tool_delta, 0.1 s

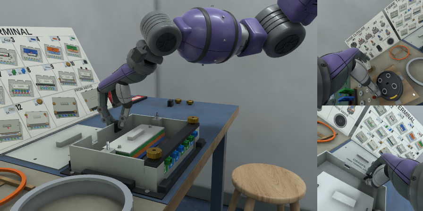R -98 194 598, 0 100 1, -90 -1 44, 9, tips 15 35 124, 23 59 125, 6 59 124, -10 43 56. L -212 -10 151, 0 100 0, 91 0 -42, 96, tips 15 12 123, 21 -106 124, 4 -106 125, -13 -107 122. Base. Camera 245, 0 25 97, 100 1 0

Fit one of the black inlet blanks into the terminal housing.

R500500500500500500491t500505499i500497499m501498499r500500500 L500500500 B500500500
